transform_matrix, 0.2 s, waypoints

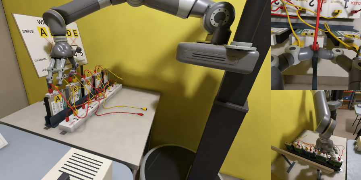R 632 396 212, -11 -4 -99, -33 94 0, 7, tips 0 -17 159, 30 95 176, 0 13 160, -30 95 176. Base. Camera -53 755 454, 52 -76 -39, -80 -59 8
matrix: -0.936 -0.334 -0.113 0.632 -0.332 0.942 -0.043 0.396 0.121 -0.003 -0.993 0.212; gripper: 0.007; thumb: 0.000 -0.017 0.159; index: 0.030 0.095 0.176; middle: 0.000 0.013 0.160; ring: -0.030 0.095 0.176
base: 0.000 0.000 0.000

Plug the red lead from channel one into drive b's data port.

matrix: -0.932 -0.335 -0.140 0.632 -0.327 0.942 -0.077 0.395 0.158 -0.026 -0.987 0.209; gripper: 0.000; thumb: 0.000 -0.004 0.151; middle: 0.000 -0.006 0.148
